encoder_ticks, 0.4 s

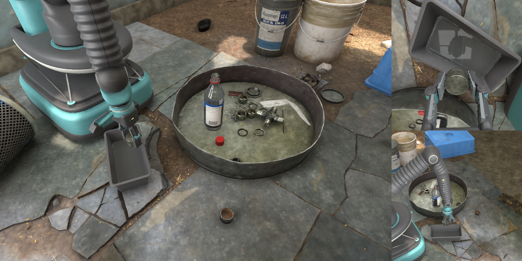R joints 16 48 125 10 8 63, 469 -105 151, 0 0 -100, -100 -4 0, 41. Torso joints 39. Camera 978 -362 725, -47 52 -72, 76 65 -2
2226,2593,3466,2159,2141,2759,41,39

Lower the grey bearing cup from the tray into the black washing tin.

2283,2630,3416,2137,2152,2748,29,39
